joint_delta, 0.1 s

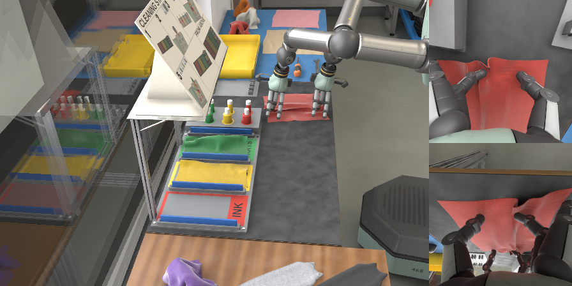R joints 110 -9 -112 89 -67 5 84, 510 108 19, 24 0 -97, -24 97 -6, 53, tips 0 -38 145, 23 101 131, 0 32 145, -23 102 130. L joints 104 20 -117 75 -64 7 -109, 688 153 19, 24 0 -97, 25 -97 6, 53, tips 0 39 145, 23 -102 130, 0 -33 146, -23 -100 132. Torso joints 604. Base. Camera 301 1889 1097, 29 -76 -58, -95 -31 -7

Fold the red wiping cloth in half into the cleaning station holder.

R498495499494500501499517t500500500i500502498m500517501r500502498 L499505499503501499499516t500500500i500500500m500485501r500498498 B500500500
